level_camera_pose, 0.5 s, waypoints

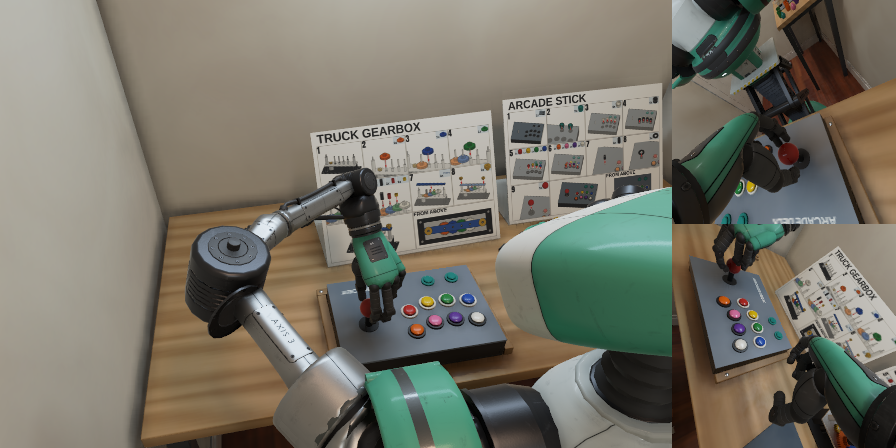R 341 664 652, -1 100 0, -78 -1 63, 29, tips 16 17 107, 16 77 107, 6 44 75, -10 40 66, -21 39 60. L 47 688 612, -1 100 -1, -41 0 91, 41, tips 17 -19 124, 23 -75 126, 6 -74 125, -10 -41 61, -22 -40 54. Base. Camera 789, -1 63 78, 100 2 0
R585666413499600500422499563029t500500500i500500500m500500500r500500500l500500500 L512672403499600499459500591041t500500500i500500500m500500500r500500500l500500500 B500500500

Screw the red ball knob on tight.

Rt499500500m499500500 L511672403500600499400500506041t499500500r500500504l500500504
